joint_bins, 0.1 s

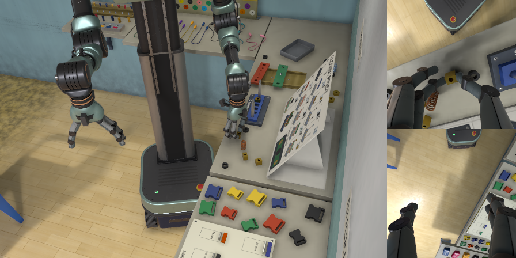R joints 45 -8 68 -6 -112 -87, 619 -172 322, 0 0 -100, 0 100 0, 126, tips 0 -75 146, 12 74 147, -12 74 147. L joints -13 8 92 7 -79 -47, 332 284 27, 0 0 -100, -68 73 0, 24, tips 0 16 145, 12 -33 147, -12 -17 147. Torso joints 901. Base. Camera 1454 117 1102, -73 0 -68, 7 100 -8

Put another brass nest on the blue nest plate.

128 128 128 128 128 128 255 128 128 128 128 128 128 128 128 128 128 128 128 128 128 128 17 128 128 128 128 128 128 128 128 128 128 128 128 128
